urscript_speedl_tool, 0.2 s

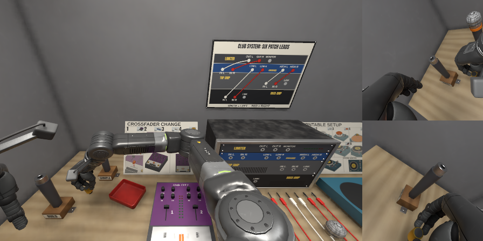R -353 447 338, -1 100 0, -99 -1 14, 13, tips 14 30 124, 24 60 125, 6 57 125, -10 43 56, -22 42 51. L -347 283 169, 0 100 0, 83 0 -55, 96, tips 15 12 123, 21 -106 124, 4 -106 125, -13 -107 122, -28 -104 102. Base. Head -57 25. Camera 601, 1 43 90, 100 -1 0

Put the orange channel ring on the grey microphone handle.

speedl(in_tool([-0.003, 0.000, 0.001, 0.00, 0.00, 0.00]), a=5) # right
rq_move(255) # right
set_thumb([0.000, 0.000, 0.000]) # right
set_index([0.000, 0.000, 0.000]) # right
set_middle([0.000, 0.000, 0.000]) # right
set_ring([0.000, 0.000, 0.000]) # right
set_little([0.000, 0.000, 0.000]) # right
speedl(in_tool([0.003, -0.002, 0.001, 0.00, 0.00, 0.00]), a=5) # left
rq_move(0) # left
set_thumb([0.000, 0.000, 0.000]) # left
set_index([0.000, 0.000, 0.000]) # left
set_middle([0.000, 0.000, 0.000]) # left
set_ring([0.000, 0.000, 0.000]) # left
set_little([0.000, 0.000, 0.000]) # left
set_base([0.146, -0.051, -0.11])
set_head([0.00, 0.00])
